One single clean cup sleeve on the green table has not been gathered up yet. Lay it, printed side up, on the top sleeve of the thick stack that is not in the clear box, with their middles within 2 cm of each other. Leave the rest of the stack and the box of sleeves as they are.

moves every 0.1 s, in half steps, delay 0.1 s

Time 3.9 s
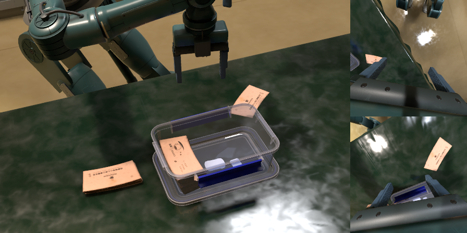C541 R507674480499600501600500507086e434636471 L530656540500600500546500589110e534613613

R583548513498542499500
R580552511498542499500
R574554512498542499500
R561556510498538499500
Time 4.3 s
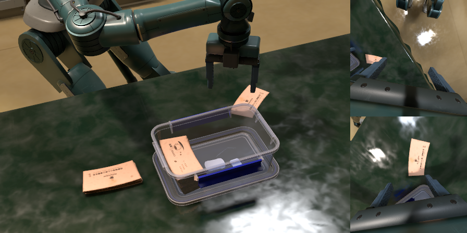C541 R526686483499600501596501472086e453640482 L530656540500600500546500589110e534613613

R546552507498532499500
R528544502499524497500
R514534500499516497500
R504520501498508499500
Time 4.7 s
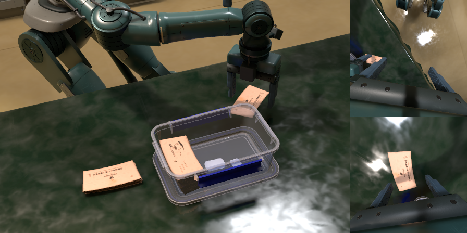C541 R534695485499600501589501454086e459642487 L530656540500600500546500589110e534613613

hold
hold
hold
hold
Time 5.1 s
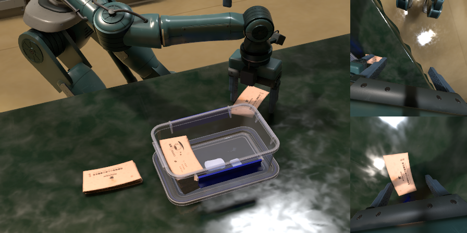C541 R535698485500600500587500450086e460644488 L530656540500600500546500589110e534613613

R499500504
R499500509
R498502511
R498502511
R499502512
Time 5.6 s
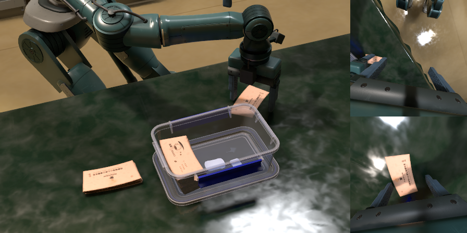C541 R535698486500600500587500450086e459644488 L530656540500600500546500589110e534613613

R499502512
R498502513
R499500512
R499500512
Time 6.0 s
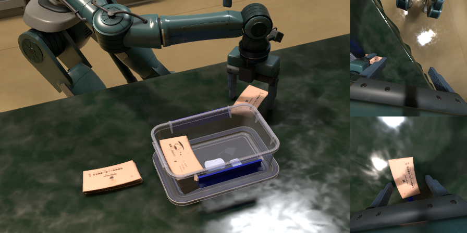C541 R534698489500600500587500450086e459645488 L530656540500600500546500589110e534613613

R499504509
R499510504
R500512500
R500512500
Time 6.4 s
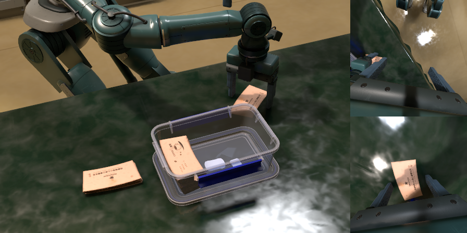C541 R534700490500600500587500450086e459645488 L530656540500600500546500589110e534613613

R500500500
hold
hold
hold
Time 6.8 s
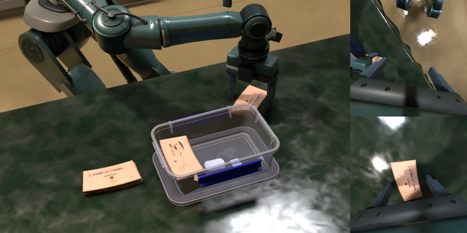C541 R534700490500600500587500450086e459645488 L530656540500600500546500589110e534613613

hold
hold
R500508500
R500514500500500500468
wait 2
R498514499
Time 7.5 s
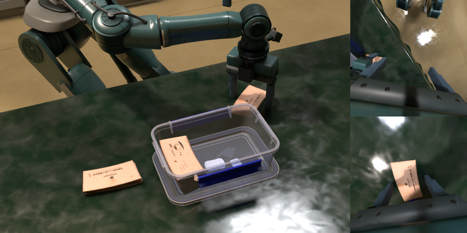C541 R534700491500600500587500450072e459645488 L530656540500600500546500589110e534613613

hold
hold
hold
R498514499499500502492
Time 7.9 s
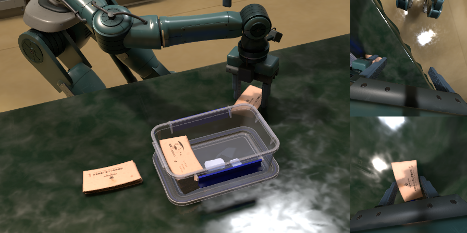C541 R534700491500600500587500451059e459645488 L530656540500600500546500589110e534613613

hold
hold
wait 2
R498504499
R497494498500502500500
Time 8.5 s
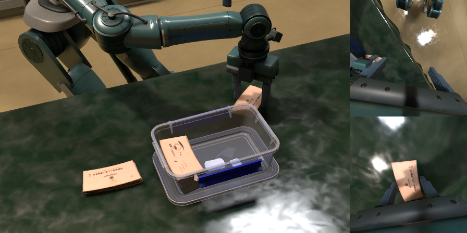C541 R534700491500600500587500451059e459645488 L530656540500600500546500589110e534613613

R487478494500506500500
R473464489500510500500
R446464480500516500500
R419470474502522501500
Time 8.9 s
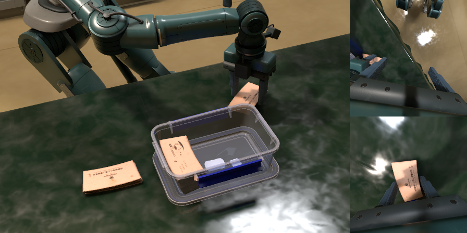C541 R530695489500600499584499446059e453644482 L530656540500600500546500589110e534613613

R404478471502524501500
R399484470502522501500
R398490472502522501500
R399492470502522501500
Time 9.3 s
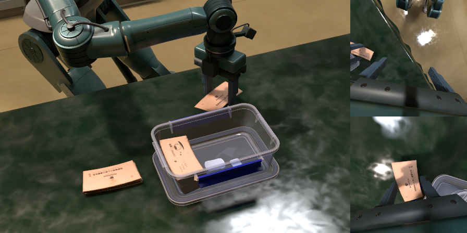C541 R510690482501600500574499433059e432644472 L530656540500600500546500589110e534613613

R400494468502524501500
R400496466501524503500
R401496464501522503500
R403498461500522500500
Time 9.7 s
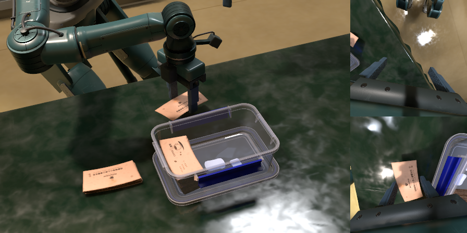C541 R491689476500600500563500422059e416642469 L530656540500600500546500589110e534613613

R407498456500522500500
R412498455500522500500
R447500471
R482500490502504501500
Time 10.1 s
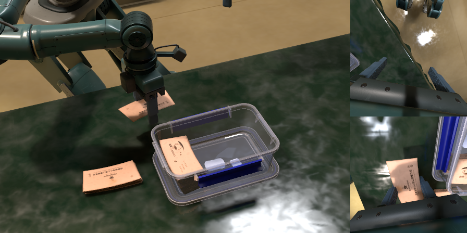C541 R470689466501600499548499412052e393634469 L530656540500600500546500589110e534613614

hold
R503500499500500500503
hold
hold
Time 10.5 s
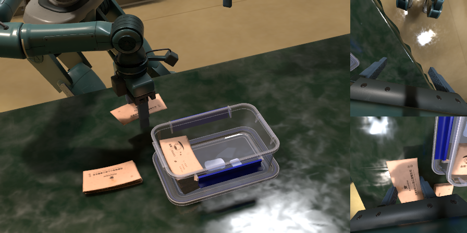C541 R469689466500600500548500412052e394634469 L530656540500600500546500589110e534613613

R500500500
R498504506
R493512517
R490524525
R491534523
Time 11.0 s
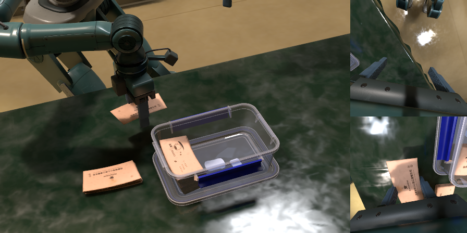C541 R469690468500600500548500412052e393634469 L530656540500600500546500589110e534613613

R493540517
R495536511
R498524503500500500532
R502510501
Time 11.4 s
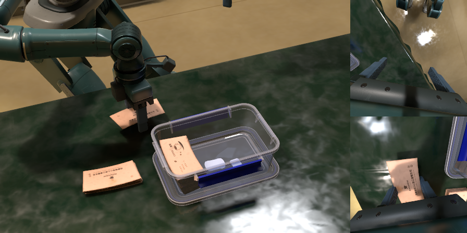C541 R467697472500600500548500412052e392635469 L530656540500600500546500589110e534613613

hold
hold
hold
hold
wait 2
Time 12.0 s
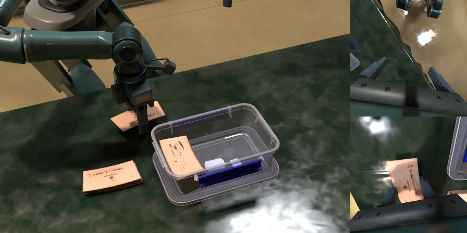C541 R467699472500600500548500412052e392636469 L530656540500600500546500589110e534613613

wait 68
R500500500500500500540
R500500500500500500540
R500500500500500500540
R500500500500500500540
R500500500500500500540
R500500500500500500540
R500500500500500500540
R500500500500500500540
R500500500500500500540
R500500500500500500540
R500500500500500500540
R500500500500500500540
R500500500500500500540
R500500500500500500540
R500500500500500500540
R500500500500500500540
R500500500500500500540
R500500500500500500540
R500500500500500500540
R500500500500500500540
R500500500500500500540
R500500500500500500540
R500500500500500500540
R500500500500500500540
R500500500500500500540
R500500500500500500540
R500500500500500500540
R500500500500500500540
R500500500500500500540
R500500500500500500540
R500500500500500500540
R500500500500500500540
R500500500500500500540
R500500500500500500540
R500500500500500500540
R500500500500500500540
R500500500500500500540
R500500500500500500540
R500500500500500500540
R500500500500500500540
R500500500500500500540
R500500500500500500540
R500500500500500500540
R500500500500500500540
R500500500500500500540
R500500500500500500540
R500500500500500500540
R500500500500500500540
R500500500500500500540
R500500500500500500540
R500500500500500500540
R500500500500500500540
R500500500500500500540
R500500500500500500540
R500500500500500500540
R500500500500500500540
R500500500500500500540
R500500500500500500494
hold
hold
hold
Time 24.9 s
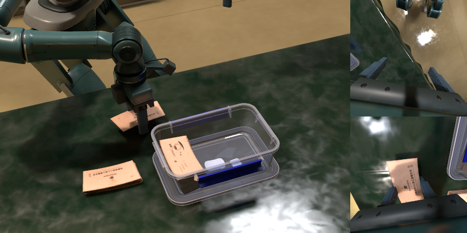C541 R467699472500600500548500412052e392636469 L530656540500600500546500589110e534613613

R500500500500500500504
hold
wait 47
R500500500500500500532
hold
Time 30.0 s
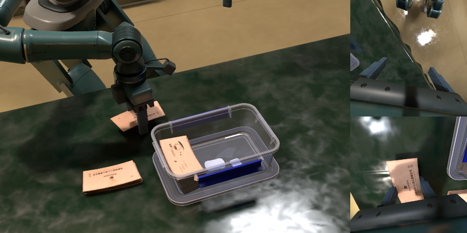C541 R467699472500600500548500412052e392636469 L530656540500600500546500589110e534613613

hold
hold
hold
hold
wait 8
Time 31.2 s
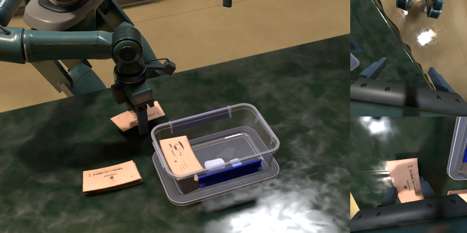C541 R467699472500600500548500412052e392636469 L530656540500600500546500589110e534613613

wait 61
R502498501506500492528
R503496502510500482500
R505494503512500475500
R509492504516500470500
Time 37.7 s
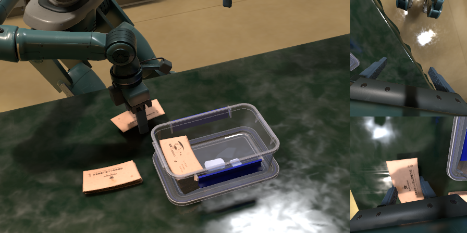C541 R468698472509600505548500412052e389634470 L530656540500600500546500589110e534613613

R509490504517500468500
R508490503517500468500
R507490505516500470500
R507490505516500470500
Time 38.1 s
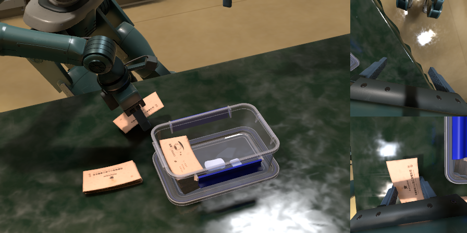C541 R470696473531594517548500412052e381628472 L530656540500600500546500589110e534613613

R507488505517500468500
R506488502517500468500
R506488502517500468500
R505488503516500470500
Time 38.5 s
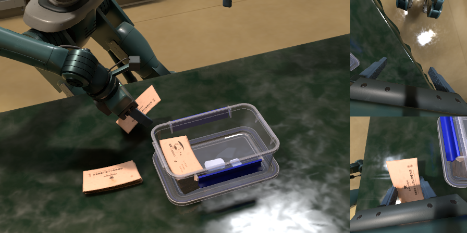C541 R471693474554579529548500412052e374621475 L530656540500600500546500589110e534613613

R505490503516500470500
R506492502516500470500
R506494502515500474500
R503496502512500479500
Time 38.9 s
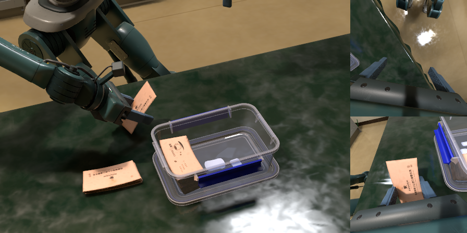C541 R472692474568564536547500412052e372620476 L530656540500600500546500589110e534613613

R503498502
R502498501
hold
hold
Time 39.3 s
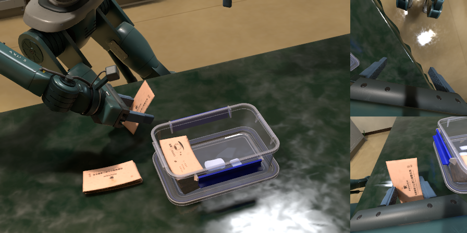C541 R473691475572558539547500412052e372621476 L530656540500600500546500589110e534613613

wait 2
R500504500
R500506500
R500506500
R500504500
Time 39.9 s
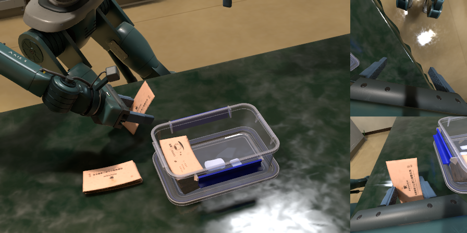C541 R473692475572558539547500412052e373621476 L530656540500600500546500589110e534613613

R500504500
hold
R500504500
hold
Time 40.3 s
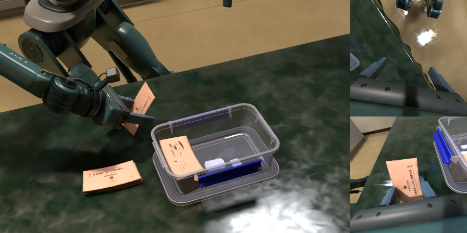C541 R473692475572558539547500412052e373621476 L530656540500600500546500589110e534613613

R500504500
hold
R498504499
R498504499
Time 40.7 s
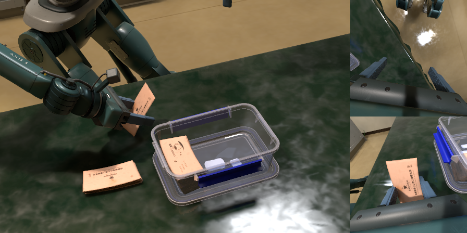C541 R473693475572558539547500412052e373622475 L530656540500600500546500589110e534613613

R500504500
R500504500
R500504500
R498506499
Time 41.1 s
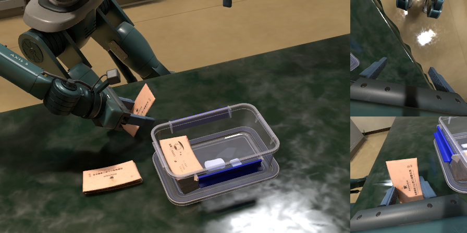C541 R473694475572558539547500412052e373622475 L530656540500600500546500589110e534613613

hold
R498504499
R500504500
R500506500
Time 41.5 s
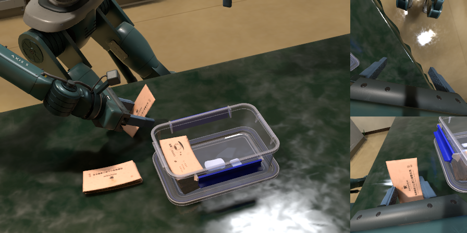C541 R473694475572558539547500412052e373622475 L530656540500600500546500589110e534613613

hold
R498504499
R498504499
R498506499
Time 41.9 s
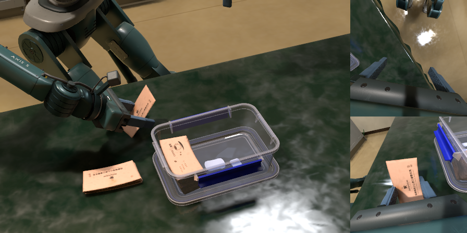C541 R473695475572558539547500412052e374622475 L530656540500600500546500589110e534613613

hold
R500504500
R500504500
R500506500
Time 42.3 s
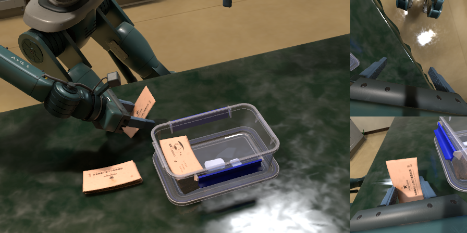C541 R473695475572558539547500412052e374623475 L530656540500600500546500589110e534613613

hold
hold
hold
hold
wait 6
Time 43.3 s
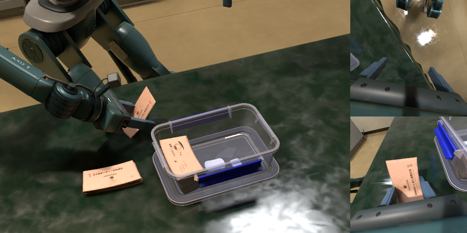C541 R473696475572558539547500412052e374623475 L530656540500600500546500589110e534613613

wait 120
R499502502
R492504512
R489506519
R500504500
R514498476501500498500
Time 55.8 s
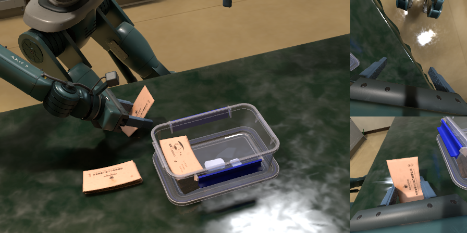C541 R472697477572558539547500412052e373622475 L530656540500600500546500589110e534613613

R512478479
R499466502
R491492520
R489522524
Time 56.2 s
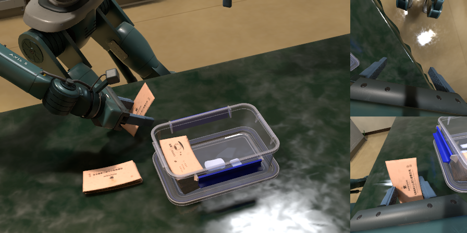C541 R472693476572558539547500412052e373621476 L530656540500600500546500589110e534613613

R498508506
R507476483
R510470482
R505488493
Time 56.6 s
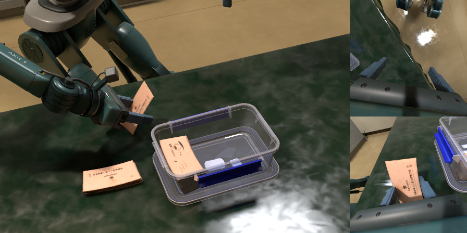C541 R473691475572558539547500412052e372621476 L530656540500600500546500589110e534613613

hold
hold
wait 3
R500522500
R498540503
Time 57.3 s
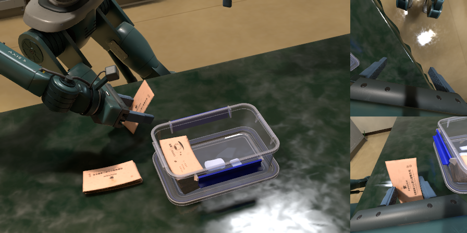C541 R473691475572557539547500412052e373621476 L530656540500600500546500589110e534613613

R493532514
R487514515
R499504497
R512500475
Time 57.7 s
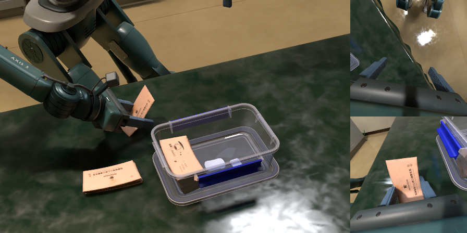C541 R472696477572557539548500412052e374622475 L530656540500600500546500589110e534613613

R509480480
R499466502
R491490520
R489524524
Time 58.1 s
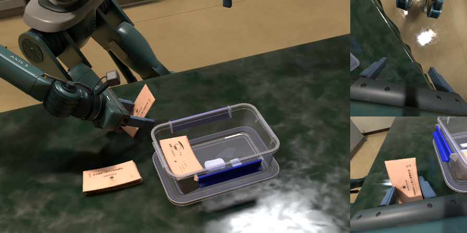C541 R473693474572558539547500412052e373621475 L530656540500600500546500589110e534613613

R497508505
R506476485
R508472481
R505488493
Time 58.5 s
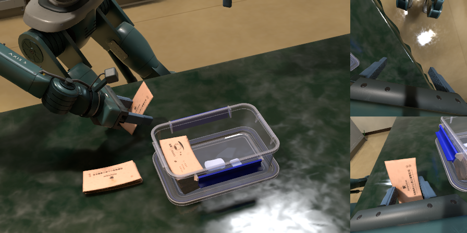C541 R472693475572557539547500412052e372621476 L530656540500600500546500589110e534613613

hold
hold
hold
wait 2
R500522500
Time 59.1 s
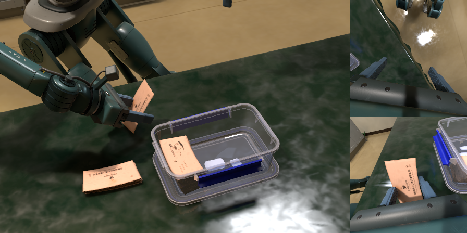C541 R473691475572557539547500412052e372620476 L530656540500600500546500589110e534613613

R499540502
R494532513
R488516518
R498506499
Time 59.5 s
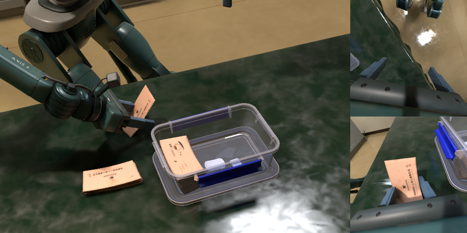C541 R472696476572557539547500412052e374622475 L530656540500600500546500589110e534613613

R512500475
R510480478
R499464502
R488490521
